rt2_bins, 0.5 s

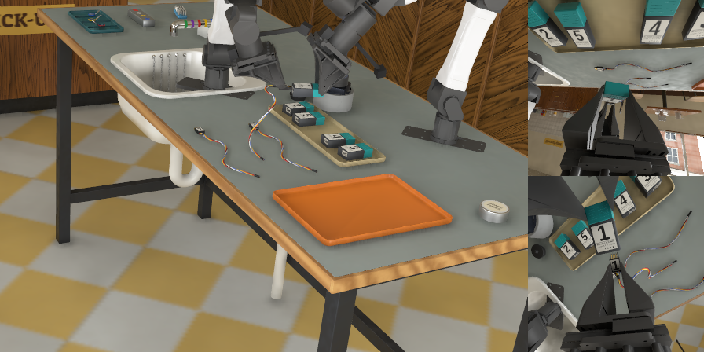R 280 -61 133, -21 33 -92, 93 36 -8, 15. L 236 23 125, 28 -53 -80, 89 46 0, 38. Camera 2092 467 783, -87 -26 -43, -33 94 10

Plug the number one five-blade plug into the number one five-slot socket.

0 129 126 129 132 126 133 238 128 128 128 128 128 128 160
